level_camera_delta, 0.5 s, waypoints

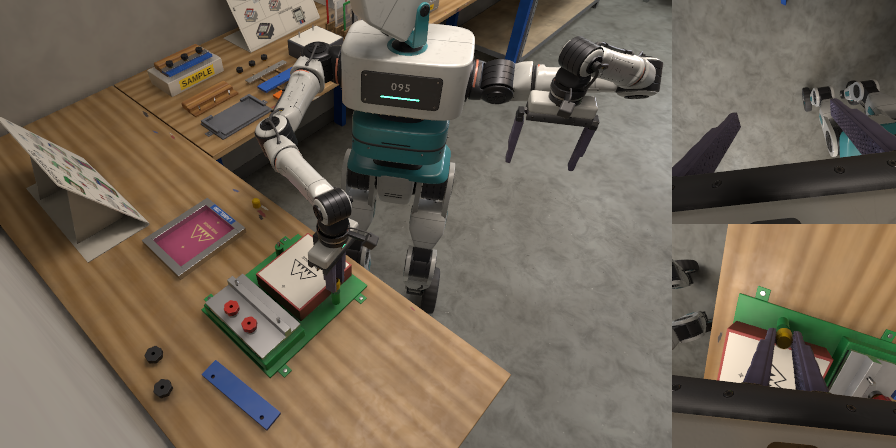R -23 930 636, -1 100 0, -55 0 -83, 23. L 458 737 837, 0 100 0, -97 0 23, 128. Base. Camera 1026, -2 75 66, 100 2 0

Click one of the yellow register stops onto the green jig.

R500505502500500500477 L500500500 B500500500
